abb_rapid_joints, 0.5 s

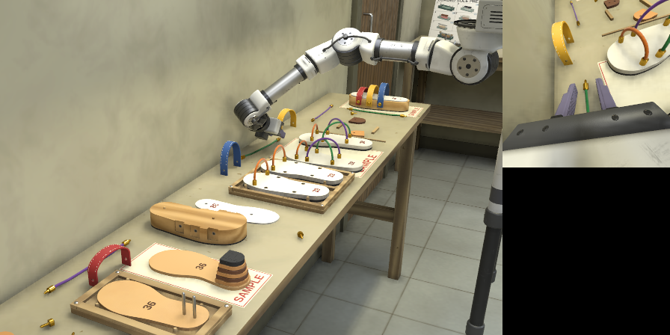R joints 8 95 -135 61 -96 101 144, 837 -36 35, -6 -84 -54, -100 8 0, 36. Torso joints 675. Base. Camera 74 1677 659, 42 -83 -37, -89 -45 0
MoveAbsJ [8.4,95.4,-134.6,61.4,-96.4,100.8,144.1], vmax, fine, tool0;
g_MoveTo 35.6;
Set_torso [675.2];
Set_base [0.0,0.0,0.0];

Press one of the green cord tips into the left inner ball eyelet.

MoveAbsJ [7.8,93.8,-135.0,58.6,-96.6,100.6,143.7], vmax, fine, tool0;
g_MoveTo 21.0;
Set_base [-0.1,0.1,0.0];
